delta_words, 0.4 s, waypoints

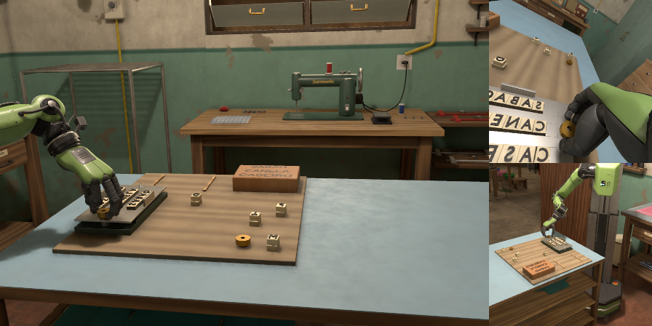R -301 348 907, 4 100 7, 85 0 -52, 34, tips 14 22 124, 24 71 125, 6 71 125, -10 41 64. Base. Camera 407, -1 27 96, 100 3 0

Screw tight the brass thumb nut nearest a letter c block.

R away 1 tipnear 3 ccw 4 tipleft 2 close 1t500500500i500500500r500500501 B500500500
